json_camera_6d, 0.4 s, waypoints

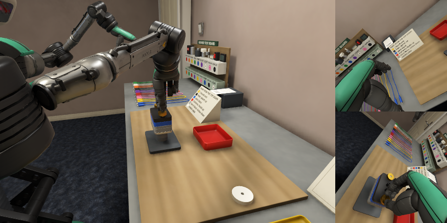R -17 -17 567, 5 93 38, -8 -37 92, 7, tips 15 36 125, 24 58 125, 6 59 126, -10 40 66, -21 39 60. L -167 -231 819, 3 92 39, -98 11 -19, 96, tips 15 12 123, 21 -106 124, 4 -106 125, -12 -107 122, -28 -104 102. Camera 1165, -3 -92 -39
{"right": {"position": [-0.017, -0.017, 0.567], "rotation": [-0.995, 0.074, -0.062, -0.085, -0.371, 0.925], "gripper": 0.007, "thumb": [0.015, 0.036, 0.125], "index": [0.024, 0.058, 0.125], "middle": [0.006, 0.059, 0.126], "ring": [-0.010, 0.040, 0.066], "little": [-0.021, 0.039, 0.060]}, "left": {"position": [-0.167, -0.231, 0.819], "rotation": [0.216, 0.370, -0.904, -0.976, 0.114, -0.187], "gripper": 0.096, "thumb": [0.015, 0.012, 0.123], "index": [0.021, -0.106, 0.124], "middle": [0.004, -0.106, 0.125], "ring": [-0.012, -0.107, 0.122], "little": [-0.028, -0.104, 0.102]}}

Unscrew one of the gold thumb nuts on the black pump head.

{"right": {"position": [-0.017, -0.018, 0.570], "rotation": [-0.736, -0.230, 0.637, 0.676, -0.311, 0.668], "gripper": 0.007, "thumb": [0.015, 0.036, 0.125], "index": [0.024, 0.058, 0.126], "middle": [0.006, 0.059, 0.126], "ring": [-0.010, 0.040, 0.066], "little": [-0.021, 0.039, 0.060]}, "left": {"position": [-0.167, -0.231, 0.820], "rotation": [0.217, 0.370, -0.904, -0.976, 0.113, -0.187], "gripper": 0.096, "thumb": [0.015, 0.012, 0.123], "index": [0.021, -0.106, 0.124], "middle": [0.004, -0.106, 0.125], "ring": [-0.012, -0.107, 0.122], "little": [-0.028, -0.104, 0.102]}}
